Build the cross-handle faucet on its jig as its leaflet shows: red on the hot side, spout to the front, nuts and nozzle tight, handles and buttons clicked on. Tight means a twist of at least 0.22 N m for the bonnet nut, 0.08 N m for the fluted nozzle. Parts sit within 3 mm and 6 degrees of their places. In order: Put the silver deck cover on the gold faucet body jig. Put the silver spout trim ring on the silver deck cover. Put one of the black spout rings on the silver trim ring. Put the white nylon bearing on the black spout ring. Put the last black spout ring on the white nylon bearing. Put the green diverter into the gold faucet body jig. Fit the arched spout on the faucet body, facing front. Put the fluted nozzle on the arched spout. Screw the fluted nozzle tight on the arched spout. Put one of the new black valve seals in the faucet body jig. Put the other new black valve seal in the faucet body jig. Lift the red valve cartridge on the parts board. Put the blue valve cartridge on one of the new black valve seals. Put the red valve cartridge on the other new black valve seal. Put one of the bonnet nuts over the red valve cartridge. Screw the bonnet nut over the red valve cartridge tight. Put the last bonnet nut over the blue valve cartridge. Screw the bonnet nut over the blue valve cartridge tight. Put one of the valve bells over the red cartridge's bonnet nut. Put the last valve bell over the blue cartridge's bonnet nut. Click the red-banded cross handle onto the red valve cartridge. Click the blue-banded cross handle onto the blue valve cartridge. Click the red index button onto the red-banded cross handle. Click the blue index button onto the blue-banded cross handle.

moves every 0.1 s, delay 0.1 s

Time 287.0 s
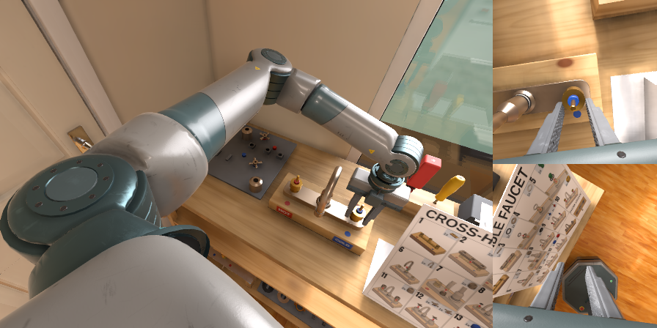C548 R622602250500600501478501402040e647536169 L583653336500600500584500446040e511561374 E547548

L504499518e499496501
L488499497
L478498476
L479499468
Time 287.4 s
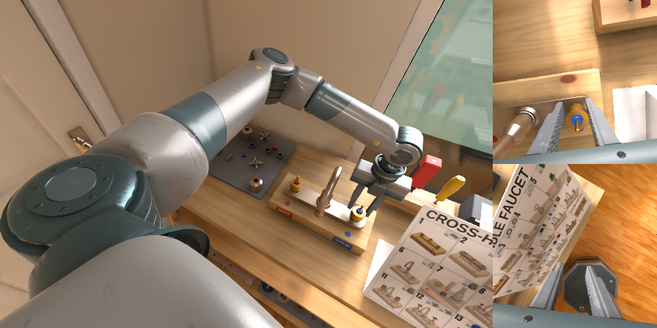C548 R622602250500600500478500402040e647536168 L586654342500600500584500446040e511560374 E547548

L491499482
L507499503
L518499523
L517500531
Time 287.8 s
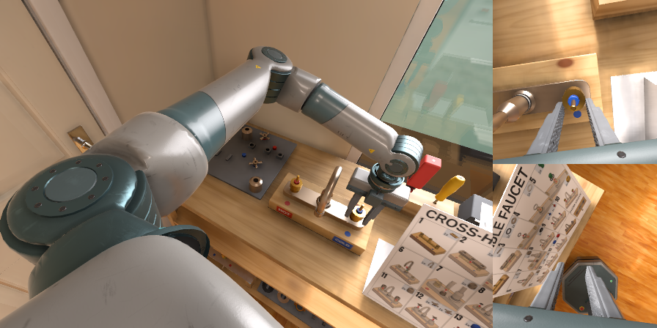C548 R622602250500600501478501402040e647536169 L583653336500600500584500446040e511561374 E547548

L504499518
L488499497
L479499476
L478499468
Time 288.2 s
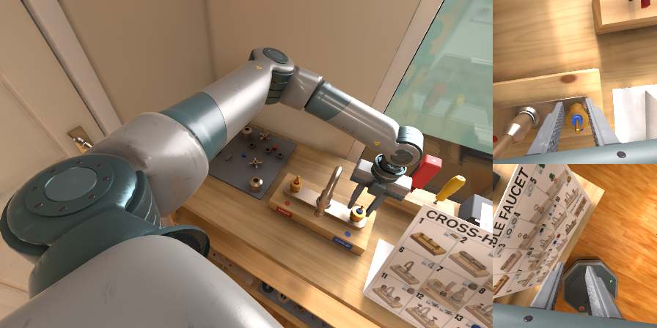C548 R622602250500600500478500402040e647536168 L586654342500600500584500446040e511561374 E547548

L488499482
L501499502500498500500
L508499513500481500500
L507500512500465500500
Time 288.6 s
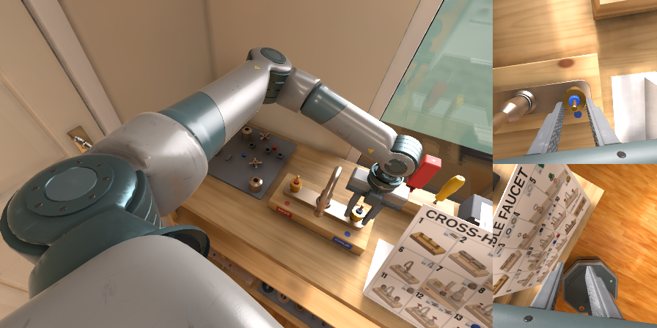C548 R622602250500600501478501402040e647536169 L582653336500600500584500446040e510561375 E547548

L503500507500466500500
L500500503500477500500
hold
L498498499500497500486
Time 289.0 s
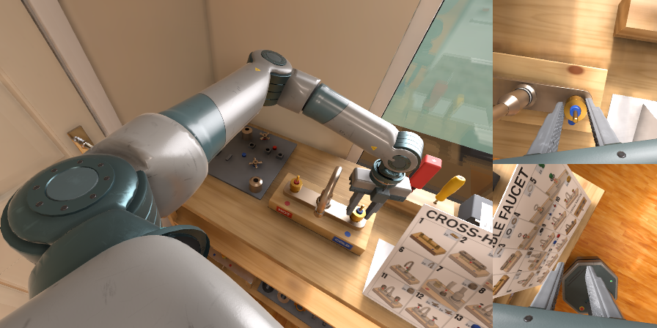C548 R622602250500600500478500402040e647536168 L584654339500600501597500474040e511562374 E547548

hold
L498499500500500500500
hold
L498499500500501500500
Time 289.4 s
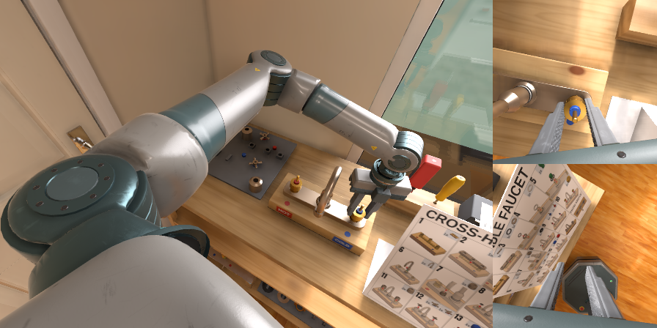C548 R622602250500600500478500402040e647536168 L584654339500600501597500477037e510562374 E547548

L498499500500508500500e503496499
L498499500500515500500
L498499500500522500500
L498499500500526500500
L498499500500528500500
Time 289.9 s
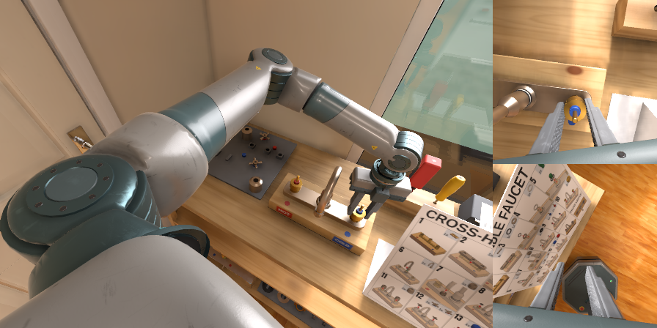C548 R622602250500600500478501402040e647536168 L585654339500600500595500467037e511561374 E547548

L498499500500529500500
L498499499500529500500
L497499500500527500500
L497499500500520500500
